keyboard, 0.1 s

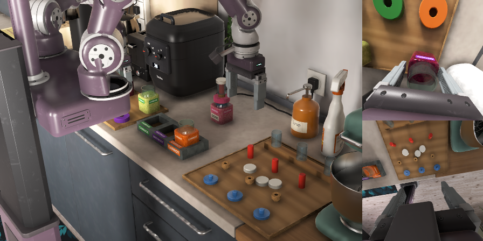R 142 595 1274, 0 100 0, 59 0 -81, 94. L -277 849 2021, 3 100 2, -59 0 81, 82. Base. Camera 914, -2 46 89, 100 5 0

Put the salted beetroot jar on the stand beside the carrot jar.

L> d1 x27
